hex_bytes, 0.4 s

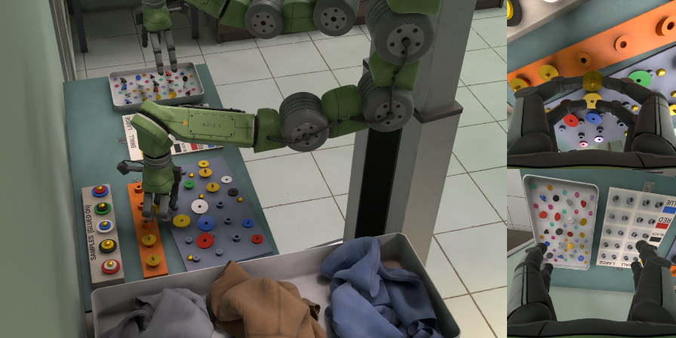R -248 1010 1659, 0 100 0, 38 0 -92, 126, tips 18 -74 147, 18 74 147, -18 74 147, -18 -74 147. L -200 1128 1179, 0 100 0, 14 0 99, 25, tips 18 21 131, 18 -19 130, -18 -14 129, -18 14 129. Base. Camera 1174, 0 65 76, 100 0 0

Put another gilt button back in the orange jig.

80080080080080080000080080080080080080080080080080080080090C75988979785F80AEC38008008008007FA818800800800800800800800800800
